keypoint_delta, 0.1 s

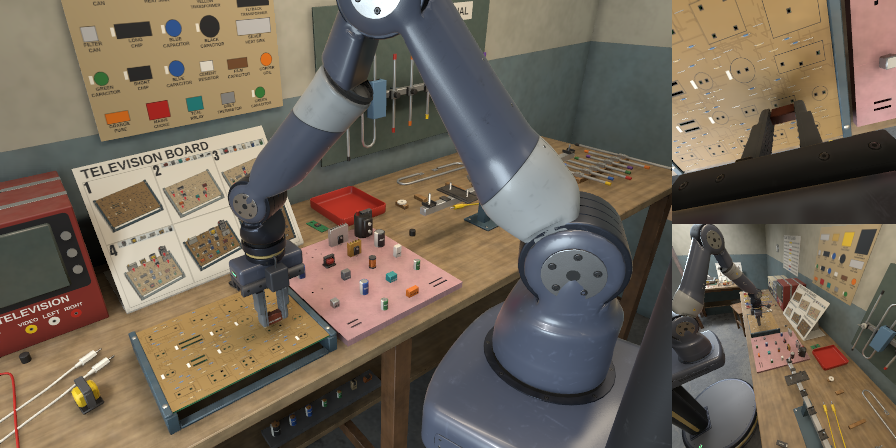R -128 509 635, 0 100 0, 82 0 57, 27. Base. Camera 564, -2 47 88, 100 4 0

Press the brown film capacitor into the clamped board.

R500500500522500516478500486 B500500500
